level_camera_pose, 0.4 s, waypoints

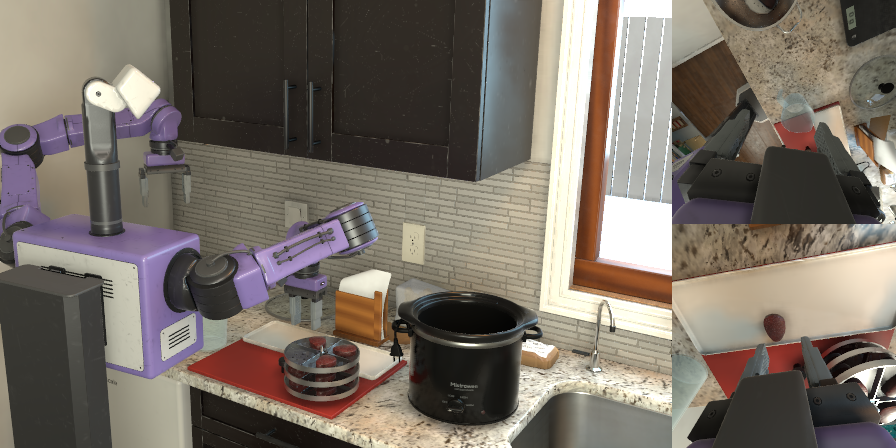R -68 773 1851, 0 100 -1, 85 -1 -53, 48. L -427 504 1996, 0 100 0, 92 0 39, 94. Base. Camera 1780, 0 27 96, 100 -1 0
R483693713500600499585499447048 L393626749500600500592500539094 B500500500

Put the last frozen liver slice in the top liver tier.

R482709717500600500585500447048
